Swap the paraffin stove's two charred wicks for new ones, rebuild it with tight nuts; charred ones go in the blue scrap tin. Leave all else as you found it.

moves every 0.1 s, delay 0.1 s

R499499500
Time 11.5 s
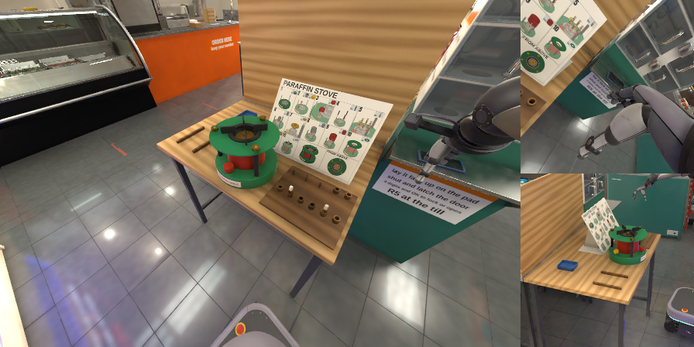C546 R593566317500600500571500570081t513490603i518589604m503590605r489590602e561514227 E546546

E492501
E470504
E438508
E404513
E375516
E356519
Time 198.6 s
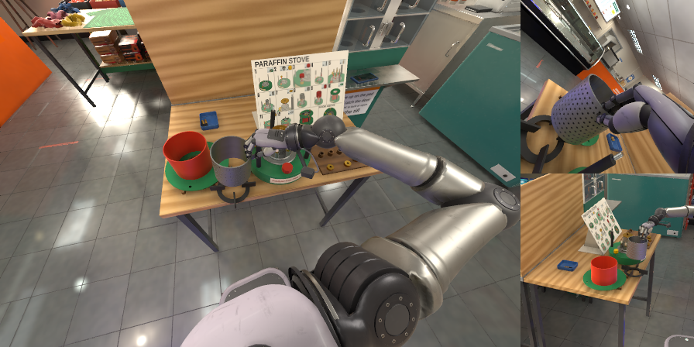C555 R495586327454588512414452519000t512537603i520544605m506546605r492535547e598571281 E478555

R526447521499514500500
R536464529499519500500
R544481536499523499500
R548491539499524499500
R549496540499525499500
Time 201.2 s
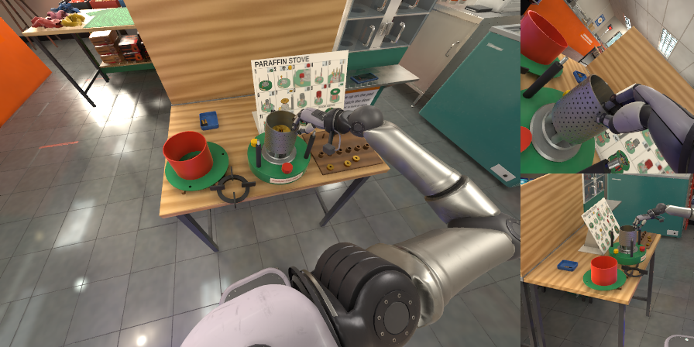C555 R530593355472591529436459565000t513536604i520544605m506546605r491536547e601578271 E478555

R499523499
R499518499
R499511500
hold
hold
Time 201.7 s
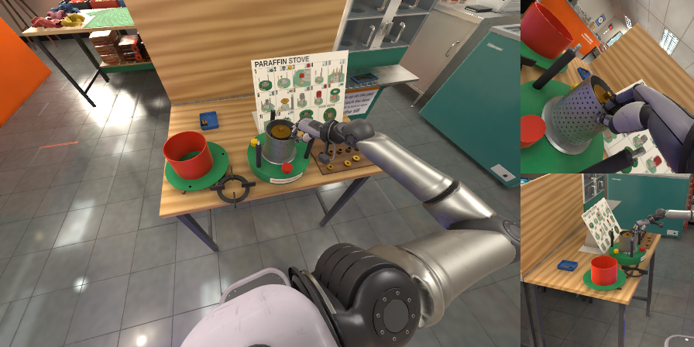C555 R530602355472591529436459565000t513536604i520544605m506546605r491536547e602579269 E478555

hold
R499499499
hold
R499499499500500499500t508536476i495479489m498479486
Rt503514494i498493497m499492496
R500499499t500499500i500501500m500501500
Rt500498500i500502500m500502500
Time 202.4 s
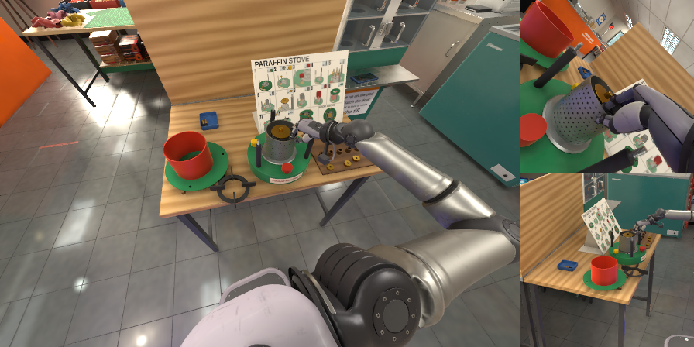C555 R530602355472592529436460565000t512536604i519545605m505546605r491536547e602579269 E478555

Rt500498500i500503500m500503500
Rt501498499i500503499m500503499
hold
Ri500501500
R499500499t500498500m500499500r500499502
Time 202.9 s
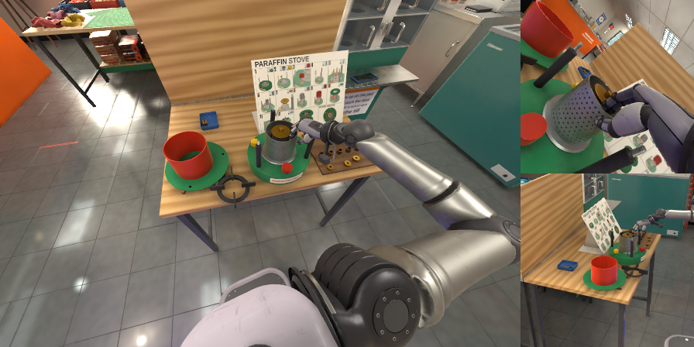C555 R530602355472592529436460565006t513532603i520549605m506551605r491536547e602579269 E478555

R499498499t500498501r500499504
R499486499t500498501r500499504
R496472499r500499504
R483460498500499501500m500499500
R467457496500497501500t500498500i500502500m500501500r501500502
R449465495501494501500r501500502
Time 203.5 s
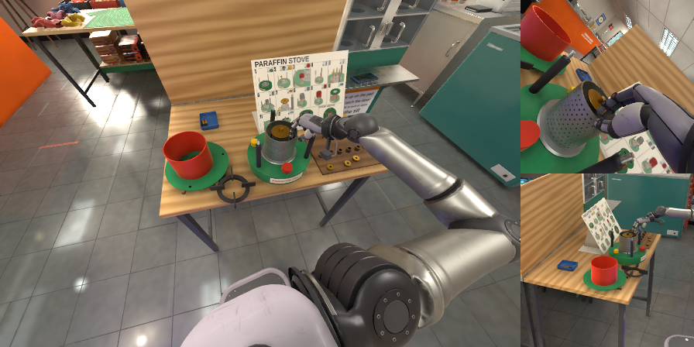C555 R530597355472592529436460565007t513530604i520549605m506550605r491534552e601578270 E478555

R437475494501492501500t500498500m500502500r500500502
R430484492501492502500
R427489491501491502500
R426496491501491502500i500501500
R426504491501491502500
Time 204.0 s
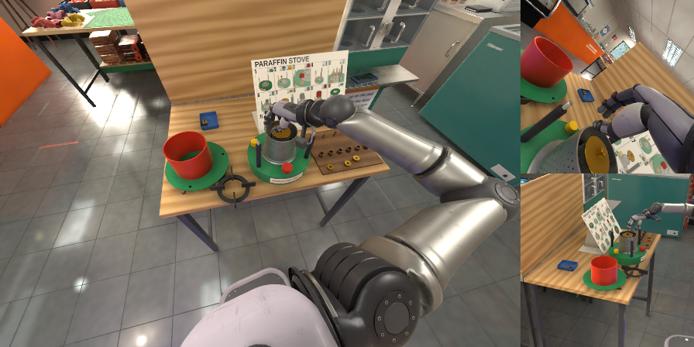C555 R506586353468591527431458559011t512527604i520551605m506552605r491534555e596567284 E478555

R427512492501492502500
R428517491501492502500
R428521491502491502500
R429522491502491503500
R432523491502491503500
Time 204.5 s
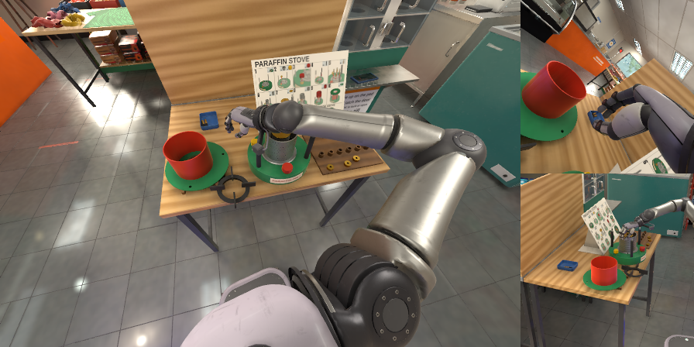C555 R478590350463590524425456550012t513527604i520552605m506552605r491534555e581556301 E478555

R438523492501493502500
R454523494501495502500
R471522496
R486516498
hold
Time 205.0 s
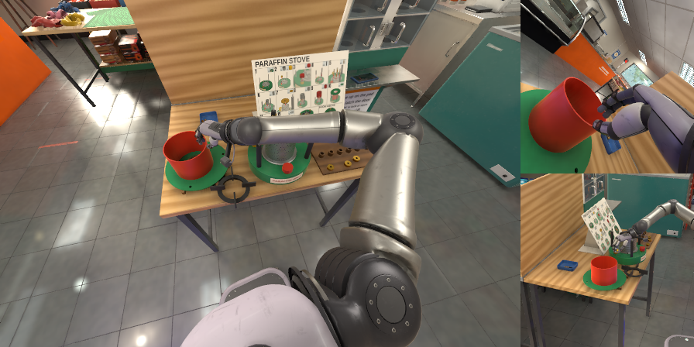C555 R457598347459589522422454543012t513527604i520552605m506552605r491534555e565558312 E478555

hold
hold
hold
R494506497
R490512495
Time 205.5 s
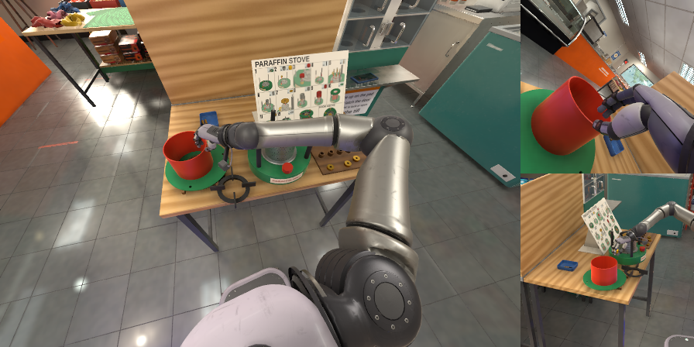C555 R455601347458588522423453542012t513527604i520552605m506552605r491534555e563560313 E478555

R489518495
R493519496
R497518498
R499515499
R500511499
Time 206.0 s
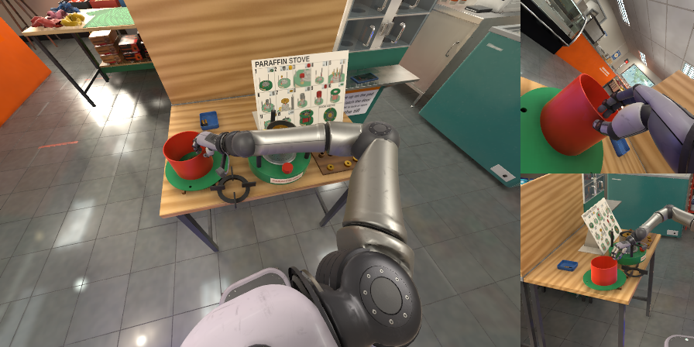C555 R452608346458588522423453542012t513527604i520552605m506552605r491534555e561565315 E478555

R499506499t500503500i500496500m500496500
R498502499t500504500m500495500
R497500500i500495500m500495500
Rt500504500i500499500
Rt500504500i500501500m500501500
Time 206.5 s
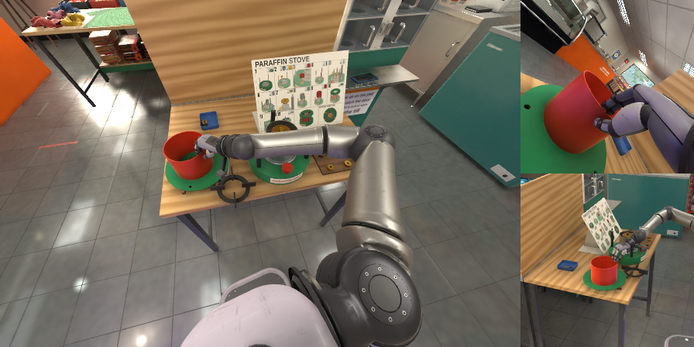C555 R452610346458588522423453542004t513531604i520548606m506548605r491534555e561567315 E478555

hold
Rt500500499i500499500m500499500
Rt501508497i499494498m499494498r500500499
Rt501506498i499495499m499495499
Rt501506498m500496498
Rt501507498i500496499m500496498r500500499
Rt501508497i500495498m500495497
Rt501509497r500500498
Rt501510496i499494498m499494497
Rt501511496
Rt501512495i498493497m499493497
R499499498t501513495
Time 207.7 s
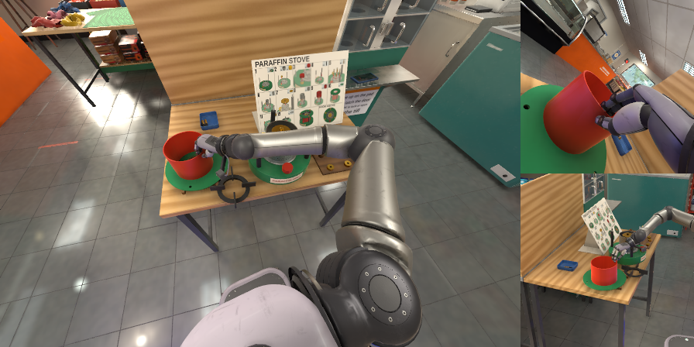C555 R451610346458588522423453542000t513535603i520546605m505546605r491534552e560567315 E478555

Rt501514494i498492497m500492496
Rt501515494
Rt502516493m499491496
Rt502517492i498491496m499491495r500500499
Rt502518492i498490496m499490495
Rt502519491i498489495m499490494
R501492499
R503479499t502521490i498488495m498489494r500501499
R512463499500501500500t503522489
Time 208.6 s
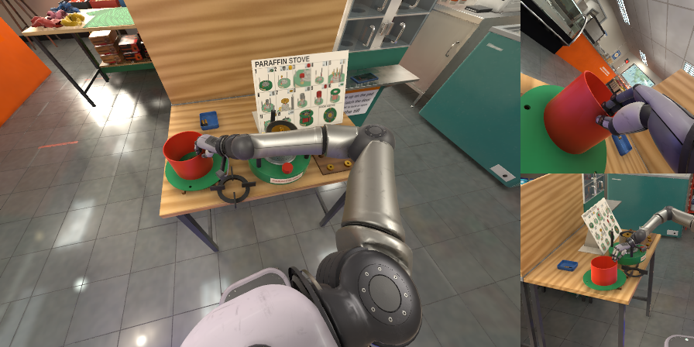C555 R451610346458588522423453542000t513536603i519546605m505545605r491534551e560567315 E478555

R525450500501504500500t503523488m501488493
R539443500501506500500t505524487i498486494m503487492
R548441500501508501500
R553442500501509501500t505525486i497485493m502485491e547485467
R555443500501509501500e546493465
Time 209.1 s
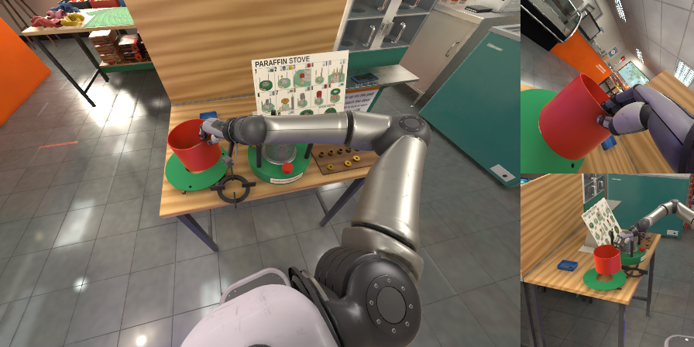C555 R462593347460588525425453546000t512536603i520546605m506546605r491535550e570557309 E478555

R556444500500509501500t505526486i498485493m497484490
R556444500500509500500t508526485m498483489r500500499
R558449500500509500500t509527484i502484492m499483489
R561456500501510500500t510528483i502484492
R566468501501511501500
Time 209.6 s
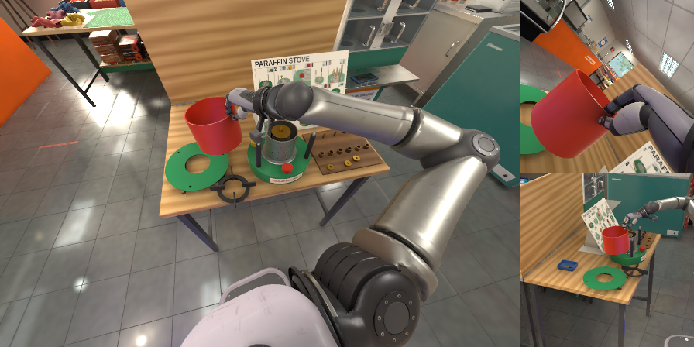C555 R484571348462588530432452555000t509537602i515545605m505546605r491535550e586555296 E478555

R572481501501512501500t509529482m498481488
R576491502501513501500t510530481m498480487
R578497502501513501500
R573504502501512501500t511531479i496485492m497479485r500500499
R563514502501511500500t512532479m497478485
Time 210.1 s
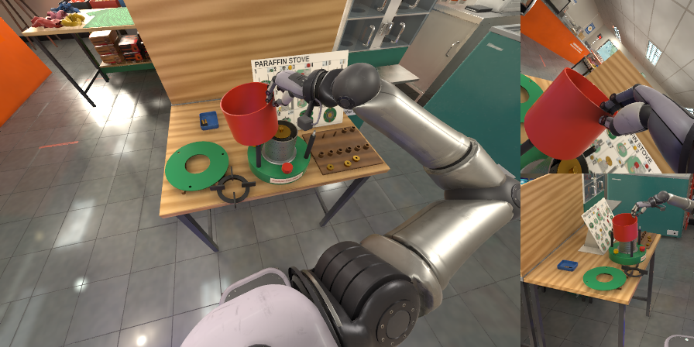C555 R512563349467587537442450564000t508538602i520543604m506547606r491535549e597567281 E478555

R547522501500508500500t512532478i496484491m497478484
R528526501t513533477i497483491m497477484
R513523500t513533476i497482490m497476483r500501500
R503515500t513534475m497476482
hold
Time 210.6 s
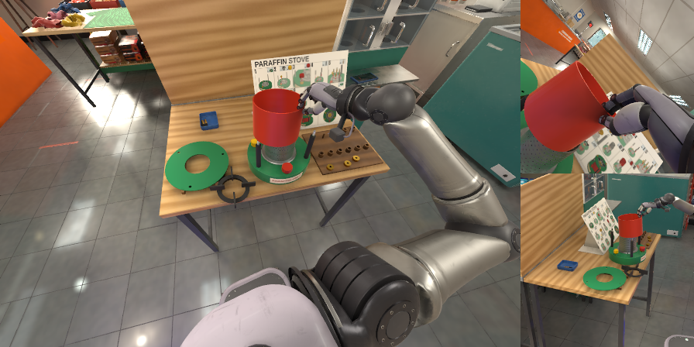C555 R530571349470586540449450570000t509538602i519543604m506546606r491535548e601580270 E478555

R499502500t514535474i496482490m497475481r500500499
Rt515536473m497474480
Rt515536471m497473479
Rt515537470i496482489m497473478
hold
Rt516537469i496481489m497472477
R499499501501501500500t517538467i496481488m497471476
hold
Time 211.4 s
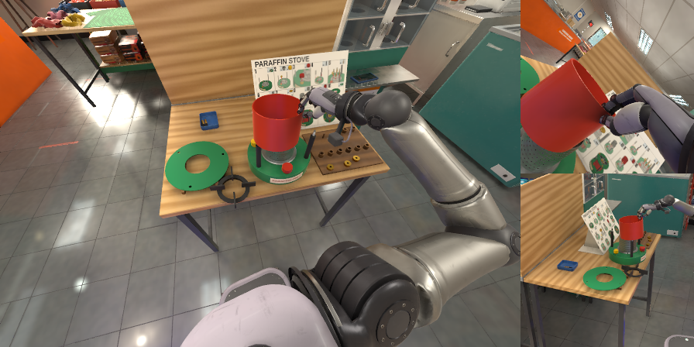C555 R530573349470587540449450570000t508539602i519542604m506547606r491536548e602581269 E478555

hold
hold
hold
R499495499m497470474r500501499
R498491499
R498485499
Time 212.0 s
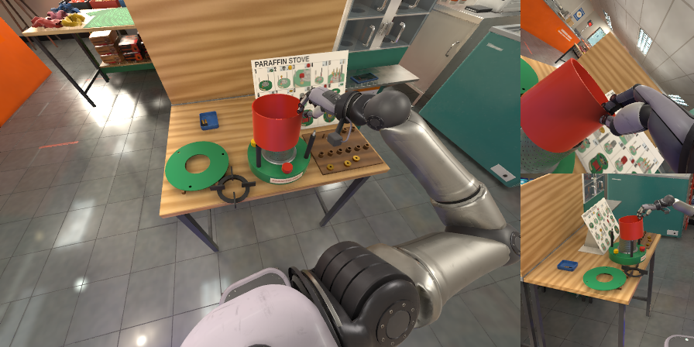C555 R530572350470586541449449570000t508539601i519542604m506547606r491536547e602581269 E478555

R498482499500500500500t518538466
R499480499
R499482499
R499487499
R499492499
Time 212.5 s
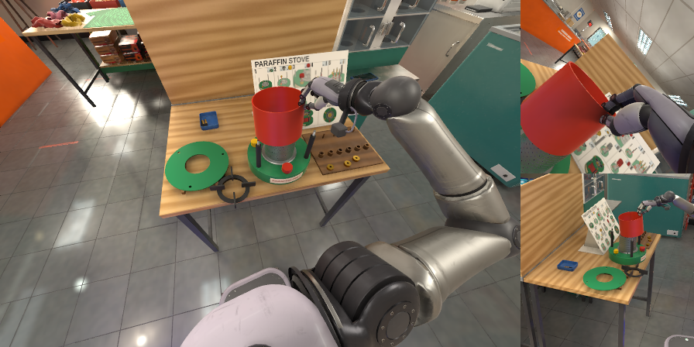C555 R529566349470587540449450570000t508539601i519543604m506547606r491537547e601578271 E478555

Ri496480488m498470473
hold
hold
R500499501502503502500
R502500502504506502500
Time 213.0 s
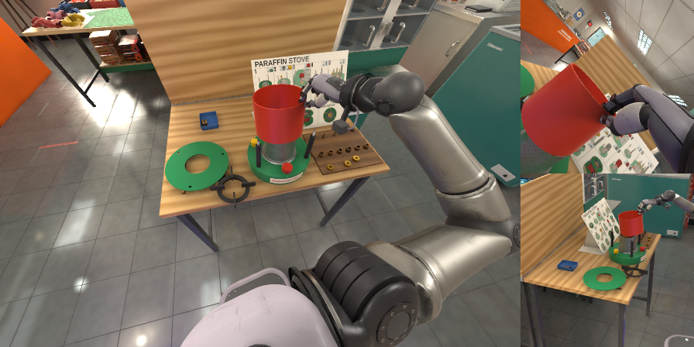C555 R529565349471587541449450570000t508539601i519543604m505547606r491537547e601577272 E478555

R504501503506508503500
R505501504507509503500
R505502504507510504500
R505502504507510504500
R504506503506509503500
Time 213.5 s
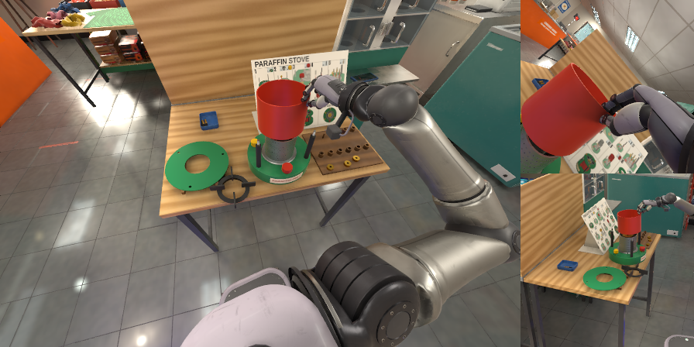C555 R531566351472582550459443571000t508539601i519543604m505547606r491537547e601580270 E478555

R503511502505507503500e502506488
R501516501
R500517500
R499513500
hold
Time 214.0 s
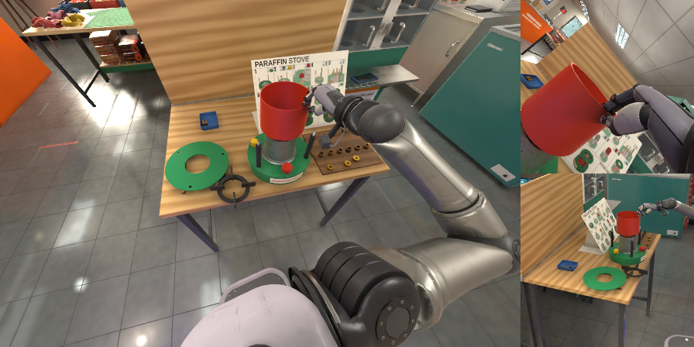C555 R533571352474579556466438571000t508539601i519543604m505547606r491537547e602582266 E478555

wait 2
R499499499
hold
R499500499
R499506498
R498514497
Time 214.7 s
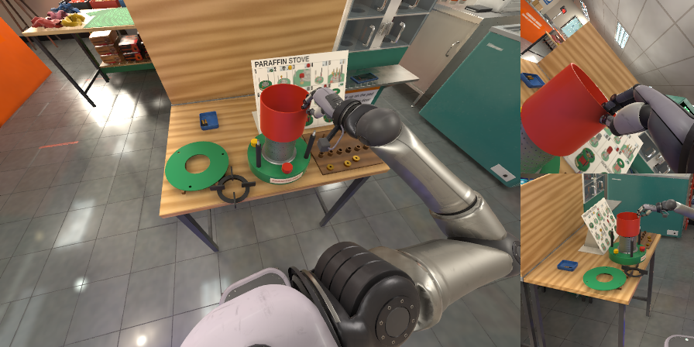C555 R533572353474579556466438571000t508539601i519543604m505547606r491537547e602583265 E478555

R498520497
R499524498
R499525499
R499526499
R499526499
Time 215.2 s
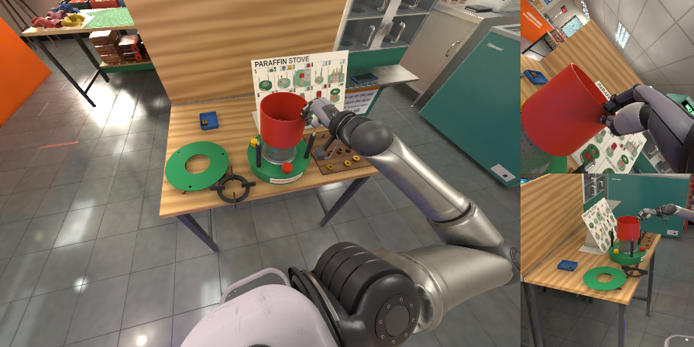C555 R533580352474579556466438571000t508539601i519543604m505547606r491537547e602585262 E478555

R499525499
R499525499
R499525499
R499526499
R499526500
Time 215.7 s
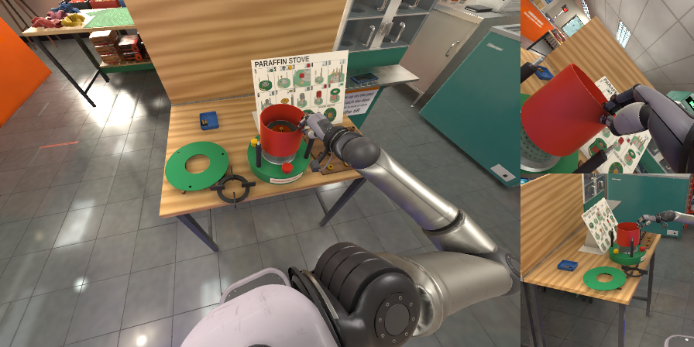C555 R532590352474579556466438571000t508539601i519543604m505547606r491537547e602588258 E478555

R499524500
R499521500
R499517499
R499513499
R499508499
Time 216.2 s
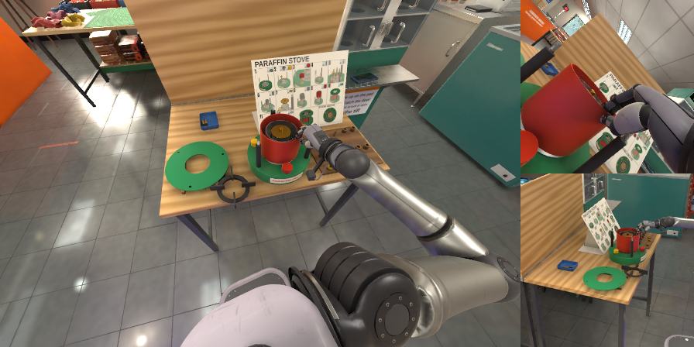C555 R532600352474579556466438571000t508539601i519543604m505547606r491537547e602591256 E478555

hold
hold
hold
hold
R500499499500500499500t511523488i498489495m499482489
R500499498t501500500i500499500m500499500
